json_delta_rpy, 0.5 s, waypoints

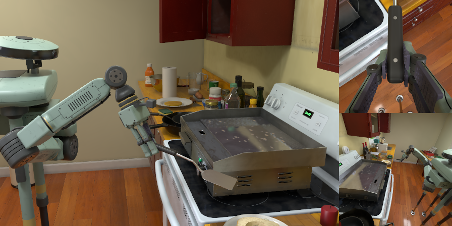R 546 -376 223, 41 -29 -86, -57 -82 0, 19. Base. Camera 404 -1396 627, 18 95 -27, 98 -19 0

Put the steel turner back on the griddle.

{"arm": {"position": {"x": 57.5, "y": 85.3, "z": 15.0}, "rotation": {"roll": -3.2, "pitch": -4.5, "yaw": 17.4}, "grip": 0.00}, "base": {"forward": -0.1, "left": -0.1, "turn_left": 0.0}}
